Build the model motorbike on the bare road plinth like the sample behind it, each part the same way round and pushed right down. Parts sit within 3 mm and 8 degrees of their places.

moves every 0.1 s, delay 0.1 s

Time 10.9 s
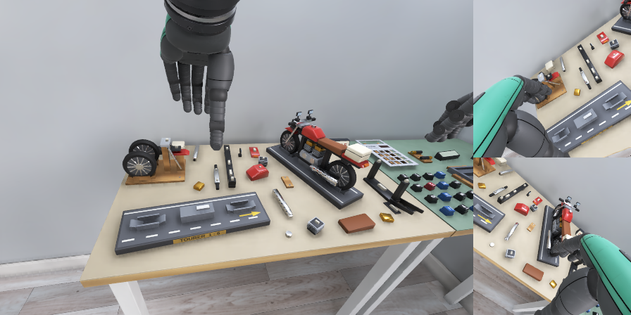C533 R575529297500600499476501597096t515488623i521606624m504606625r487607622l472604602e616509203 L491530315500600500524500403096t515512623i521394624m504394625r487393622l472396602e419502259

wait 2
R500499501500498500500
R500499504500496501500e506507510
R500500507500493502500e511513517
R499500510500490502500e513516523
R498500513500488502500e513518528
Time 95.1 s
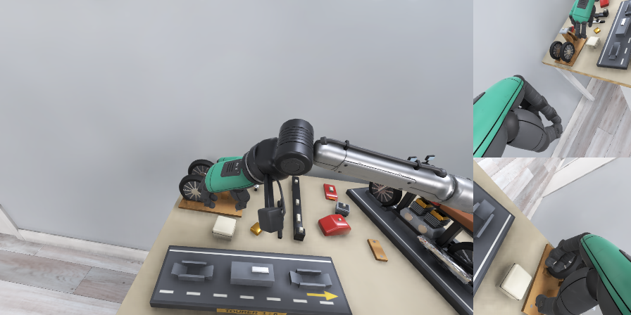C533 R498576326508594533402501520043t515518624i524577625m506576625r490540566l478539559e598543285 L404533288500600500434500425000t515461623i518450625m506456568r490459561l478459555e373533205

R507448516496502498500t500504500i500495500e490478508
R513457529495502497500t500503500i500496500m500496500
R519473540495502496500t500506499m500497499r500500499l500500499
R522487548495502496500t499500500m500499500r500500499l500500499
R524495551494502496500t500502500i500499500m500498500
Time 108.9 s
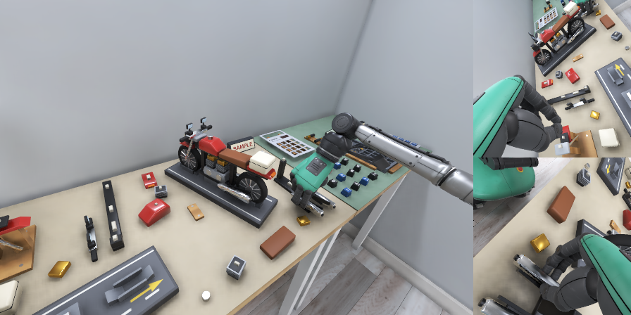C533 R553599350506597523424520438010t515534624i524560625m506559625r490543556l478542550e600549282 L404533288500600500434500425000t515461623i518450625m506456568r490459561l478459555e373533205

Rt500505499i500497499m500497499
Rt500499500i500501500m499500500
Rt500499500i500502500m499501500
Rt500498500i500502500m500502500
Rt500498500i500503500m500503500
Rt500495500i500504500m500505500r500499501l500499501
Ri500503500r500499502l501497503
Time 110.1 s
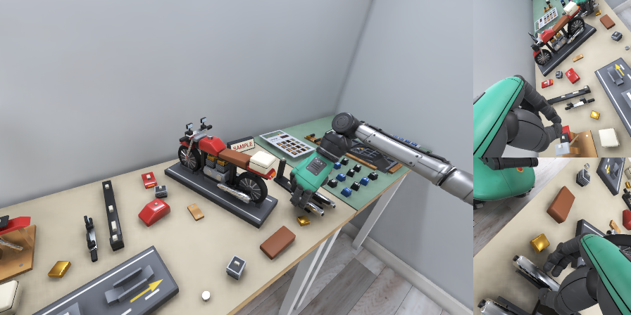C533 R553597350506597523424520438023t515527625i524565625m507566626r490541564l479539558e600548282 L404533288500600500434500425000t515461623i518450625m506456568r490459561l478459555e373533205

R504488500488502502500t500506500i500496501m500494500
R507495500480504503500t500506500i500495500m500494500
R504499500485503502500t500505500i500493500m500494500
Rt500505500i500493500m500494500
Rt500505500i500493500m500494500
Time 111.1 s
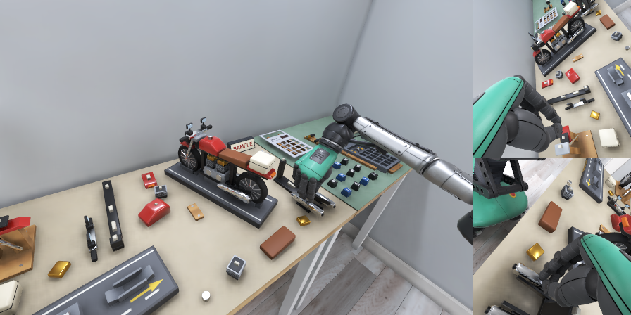C533 R554594349504600503421505439000t515541624i524551626m506552625r490540566l478539559e593548288 L404533288500600500434500425000t515461623i518450625m506456568r490459561l478459555e373533205

Rt502520492i497489496m499489495
Rt501512496i498494498m500493497r500500497l501501497
R500501500t500502500i499498500m500498500r500500497l501500497
R500504500r500500497l500500498
R500506500t501502499i500499499m499500499r500501498l500500498
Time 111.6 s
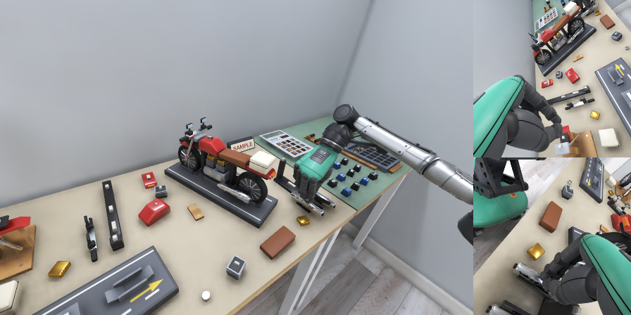C533 R555595349504600503421505439000t515542624i523550626m506550625r490540561l479540555e593549288 L404533288500600500434500425000t515461623i518450625m506456568r490459561l478459555e373533205

R500507500t501502499i500499499m499500499l500501499
R501507500t501503498i500499499m500499499r500501501l500500501
R501509500t501503499r500501501l500500501
R502511501i500498500
R502512501t500504500m500498500
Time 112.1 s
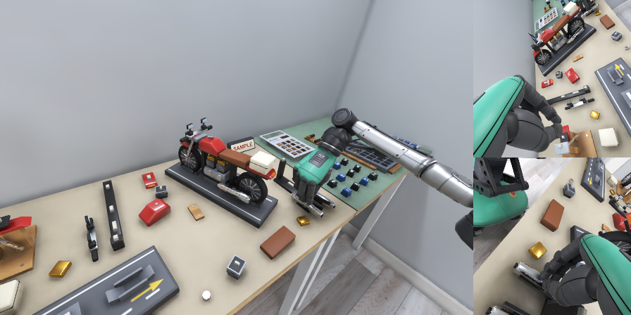C533 R554597350503600503421504439000t515542624i524550625m506550625r490541561l479540555e593550288 L404533288500600500434500425000t515461623i518450625m506456568r490459561l478459555e373533206

R503513501t500504499r500500499
R503515501l500500499
R503517502t501506498i499499499m500498499r499500500l501500500
R504517502t502514495i499497498m500496498
R504518502t503521492i498494497m499493496r500500499l500501499
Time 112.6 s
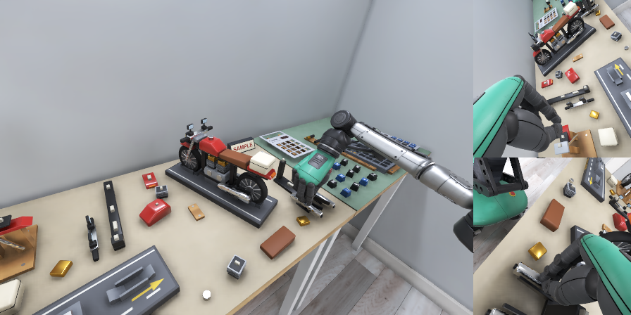C533 R554598350503600503421504439000t515541624i523547625m506549624r490541561l479540555e593550289 L404533288500600500434501425000t515461623i518450625m506456568r490459561l478459555e373533206

Rt503522491i498493497m499492496r500501497l500500498
Rt502517493i498493498m499493497l500500498
R504519503t502511496i499496499m500496499l500501498
Rt501507497i499498499m500499499r500500501l500501500
Rt501508498l501500501
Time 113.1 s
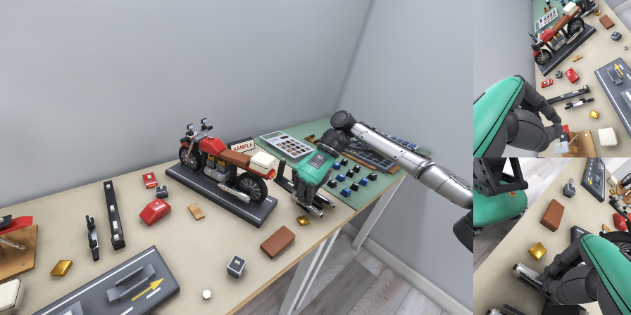C533 R554598350503600503421504439000t514541624i523546624m506547624r490542558l478541553e593550289 L404533288500600500434501425000t515461623i518450625m506456568r490459561l478459555e373533206

R504518502t501506498i500503500m500501500r500499503l501499503
Rt502509497i500502500r500499503
Rl500499502
R504513502t503513496i500501500m500498499
R503506502500500500500t503515496i500500499m500497499r500500499l500500499
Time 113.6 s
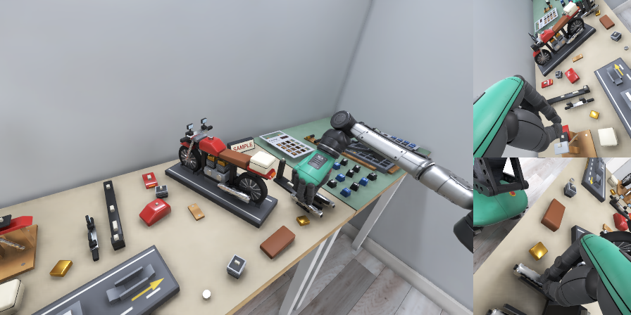C533 R554598350503600503421504439000t513540624i522545624m506548624r490541562l479540556e593550289 L404533288500600500434501425000t515461623i518450625m506456568r490459561l478459555e373533206

R503497502t503511497i501504501m501500500
R502486501t502495500i503515503m501513502r500500501l501500501
R501470500500501500500t501477500i502528502m501524501r500499503l500500503
R502456501500502500500t500471500i502529501m500526501r500498503
R507454506501507501500i500523498m500521500r500499503l500500502
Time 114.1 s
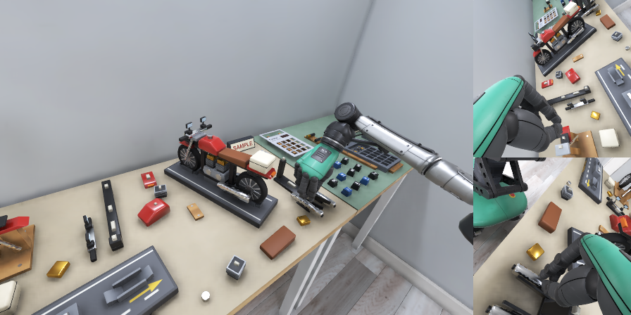C533 R555586349503600503420504440031t515523625i525570627m507570626r490540564l478540558e593546288 L404532288500600500434500425000t515461623i518450625m506456568r490459561l478459555e373532205

R513462512502515502500i499512498r500500502
R519473517503522502500
R522482521504525502500l501500501e510490494
R524490522504526502500e511492493
R524496522504526502500
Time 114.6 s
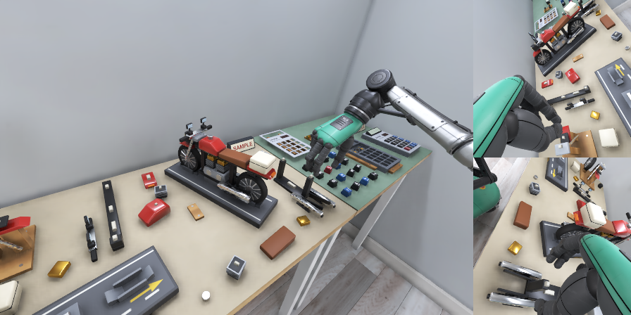C533 R563573358502600507405504470054t515512624i524581625m507581626r490540566l479540559e597541285 L404533288500600500434500425000t515461623i518450625m506456568r490459561l478459555e373533205

R523499521505526501500
R523500521505527500500
R522500521505527500500
R521500521506527500500
R521500521506527499500
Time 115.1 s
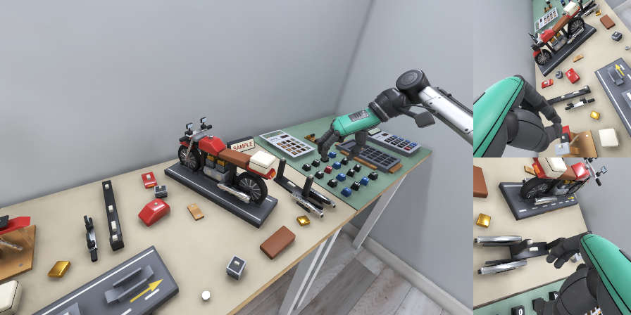C533 R577572371506599514403502525054t515512624i524582625m507581626r490540566l479540559e603541280 L404533288500600500434500425000t515461623i518450625m506456568r490459561l478459555e373533205

R521501521505527499500
R521501521505526498500
R522501522505526497500
R522500523505526497500e500496500
R523501524504526497500e496495504
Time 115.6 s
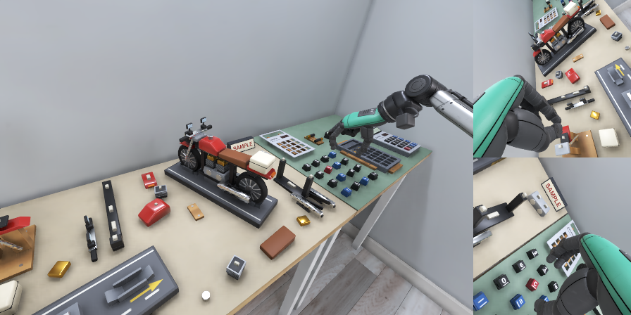C533 R589572383517597517427501569054t515512624i524582625m507581626r490540566l479540559e605541279 L404533288500600500434500425000t515461623i518450625m506456568r490459561l478459555e373533205

R523501524504524497500
R521503523503521497500
R518504520502516497500
R514506515501511497500
R509506509501506498500
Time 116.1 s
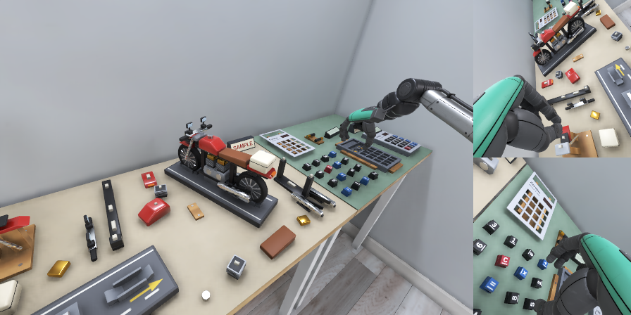C533 R600573393526596513454500589054t515512624i524582625m507581626r490540566l479540559e599539284 L404532288500600500434500425000t515461623i518450625m506456568r490459561l478459555e373532205

hold
hold
R500500500
hold
hold
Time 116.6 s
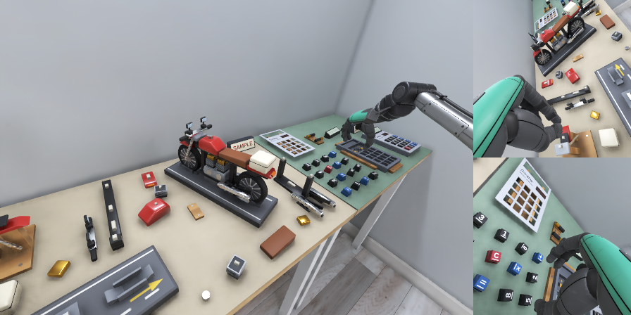C533 R602574395528595513457500590054t515512624i524582625m507581626r490540566l479540559e598539285 L404532288500600500434500425000t515461623i518450625m506456568r490459561l478459555e373532205

B499500503
B496499515
B492498532
B489497548
B486496559
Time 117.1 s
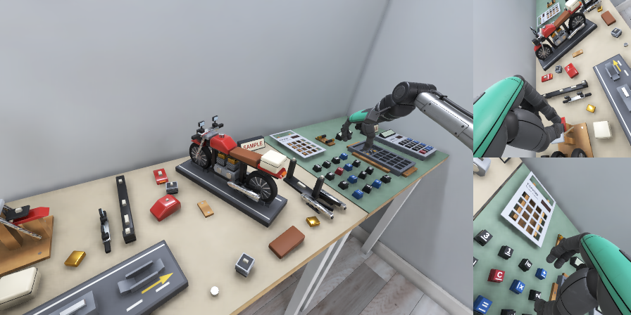C533 R602574395527595513457500590054t515512624i524582625m507581626r490540566l479540559e600539283 L404532288500600500434500425000t515461623i518450625m506456568r490459561l478459555e373532209

B485496565
B484496567
B485496564
B487496556
B490497543
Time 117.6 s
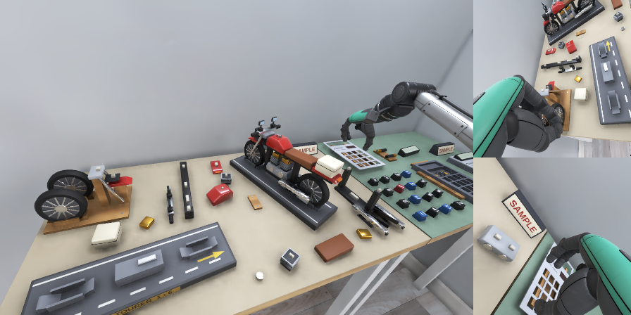C533 R602574395528595513457500590054t515512624i524582625m507581626r490540566l479540559e599539284 L404532288500600500434500425000t515461623i518450625m506456568r490459561l478459555e373533208

B494499527
hold
hold
hold
hold
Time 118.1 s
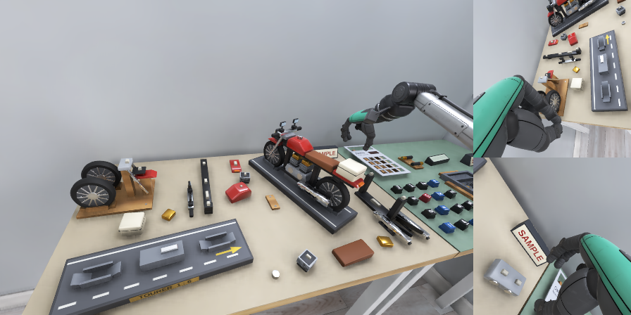C533 R602575395528595513457500590054t515512624i524582625m507581626r490540566l479540559e598539285 L404532288500600500434500425000t515461623i518450625m506456568r490459561l478459555e373532205

hold
hold
hold
R500501500
R500509500
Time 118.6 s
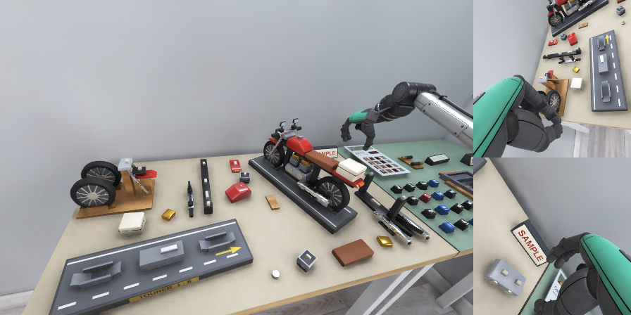C533 R602575395528595513457500590054t515512624i524582625m507581626r490540566l479540559e598539285 L404532288500600500434500425000t515461623i518450625m506456568r490459561l478459555e373532205

R499518501
R498527502
R497531503
R498528502
R498521501
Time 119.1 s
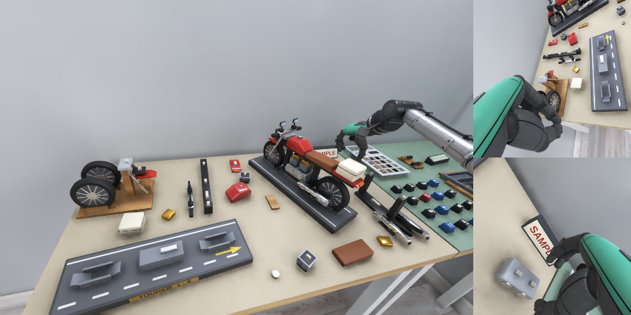C533 R601588396528595513457500590054t515512624i524582625m507581626r490540566l479540559e597544285 L404532288500600500434500425000t515461623i518450625m506456568r490459561l478459555e373532205

R499511500
hold
hold
R501510500500499500500
R501521500
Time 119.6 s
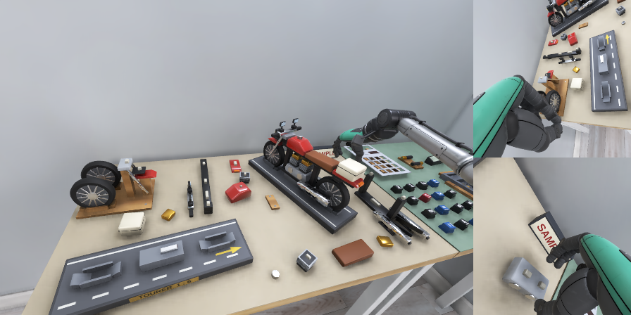C533 R601594396527595513456500590054t515512624i524582625m507581626r490540566l479540559e597546286 L404532288500600500434500425000t515461623i518450625m506456568r490459561l478459555e373532205

R500523500500499500500
R500518500
R500510500
hold
hold
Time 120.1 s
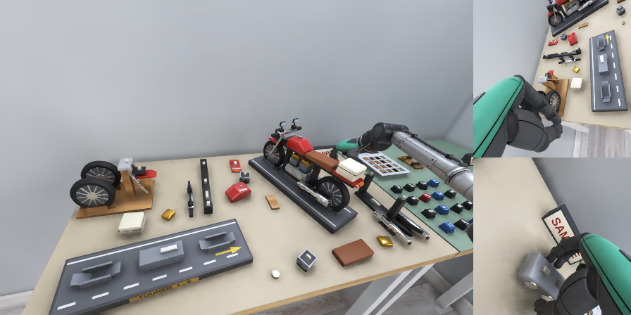C533 R600600396527595513456500590054t515512624i524581625m507581626r490540566l479540559e595549286 L404532288500600500434500425000t515461623i518450625m506456568r490459561l478459555e373532205

Rt500503500i500497500m499497500
Rt500506500i500495500m499495500
Ri500495500m500494500
Rt500504500i500495500m500494500
Rt500504500i500495500m500494500
Ri500495500m500494500
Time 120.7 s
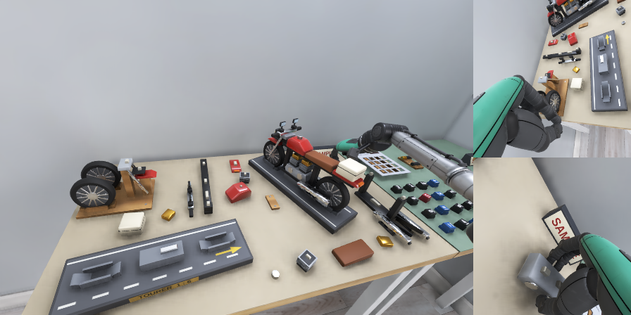C533 R600600396527595513455500590040t515519624i524574625m506573626r490540566l479540559e595549286 L404532288500600500434500425000t515461623i518450625m506456568r490459561l478459555e373532205

Rt500504500i500495500m500494500
Rt500501500i500495500m500499500
Rt500499500i500494500
Rt501508499i499497499m500495498
Rt502523495i498491498m500488496r500501498l500500498
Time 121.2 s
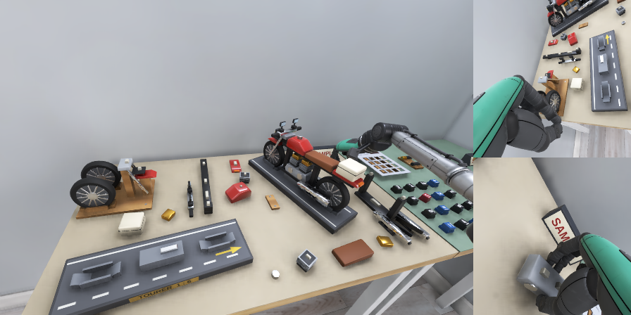C533 R600600396527595513456500590034t515520624i524569626m506569625r490540566l479540559e595549286 L404532288500600500434500425000t515461623i518450625m506456568r490459561l478459555e373532205

Rt504536488i498486495m499483493r500500497
Rt504537487i498483495m499482493r500500497l500500497
Rt503537486i498481494m499481492r500500497
Rr500500497l501500498
R500494500r500500497l501501498
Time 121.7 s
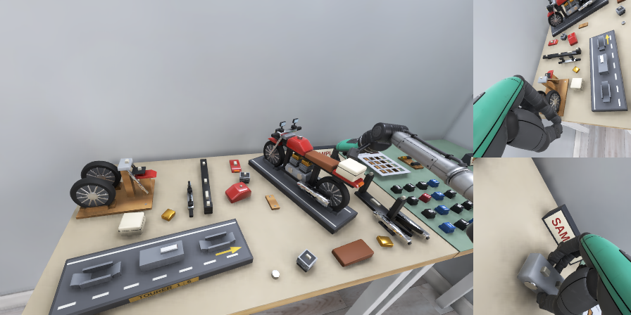C533 R600601396527595513456500590032t515522624i524569625m506569625r490540562l479540556e595549286 L404532288500600500434500425000t515461623i518450625m506456568r490459561l478459555e373532205

R500487500r500500497l500501498
R500481499
R500480499r500501497l500500498
R501487500
Rl500501498
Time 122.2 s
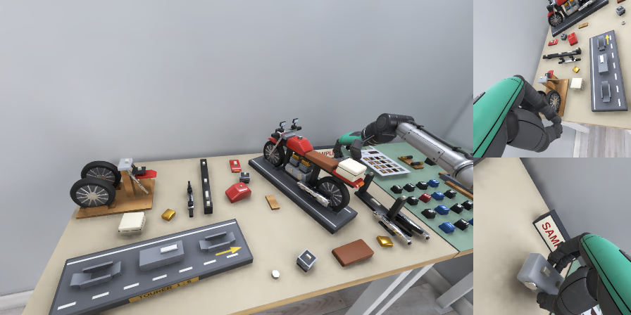C533 R601593396527595513456500590031t515522624i524569625m506569625r491541557l479541553e596547286 L404532288500600500434500425000t515461623i518450625m506456568r490459561l478459555e373532205

hold
Rr499501499l500501499
R500497499
R500487499
R500474499r500502499
